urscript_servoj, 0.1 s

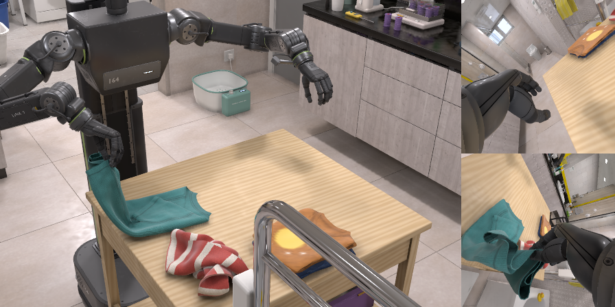R joints 40 65 -30 120 81 -65 -38, 494 -234 1019, 40 -9 -91, 29 95 4, 0, tips 13 35 105, 21 43 106, 4 44 106, -10 38 102, -23 40 91. L joints -7 71 19 116 59 -59 22, 500 426 1022, 26 0 -97, -97 0 -26, 40, tips 12 -13 104, 18 -66 105, 3 -66 105, -10 -66 102, -23 -68 92. Torso joints 719. Base. Camera 1723 -670 1776, -73 47 -50, 54 84 -1
servoj([0.7036, 1.1285, -0.5246, 2.0933, 1.4178, -1.1365, -0.6610]) # right
rq_move(255) # right
set_thumb([0.013, 0.035, 0.105]) # right
set_index([0.021, 0.043, 0.106]) # right
set_middle([0.004, 0.044, 0.106]) # right
set_ring([-0.010, 0.038, 0.102]) # right
set_little([-0.023, 0.040, 0.091]) # right
servoj([-0.1273, 1.2384, 0.3309, 2.0187, 1.0338, -1.0225, 0.3757]) # left
rq_move(129) # left
set_thumb([0.012, -0.013, 0.104]) # left
set_index([0.018, -0.066, 0.105]) # left
set_middle([0.003, -0.066, 0.105]) # left
set_ring([-0.010, -0.066, 0.102]) # left
set_little([-0.023, -0.068, 0.092]) # left
set_torso([0.719])
set_base([0.000, 0.000, 0.0000])

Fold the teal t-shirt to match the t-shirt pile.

servoj([0.8673, 0.9860, -0.6825, 2.1205, 1.2243, -1.3108, -0.5224]) # right
rq_move(254) # right
set_thumb([0.016, 0.062, 0.093]) # right
set_index([0.016, 0.028, 0.099]) # right
set_middle([0.004, 0.036, 0.102]) # right
servoj([-0.1291, 1.2365, 0.3328, 2.0185, 1.0342, -1.0219, 0.3739]) # left
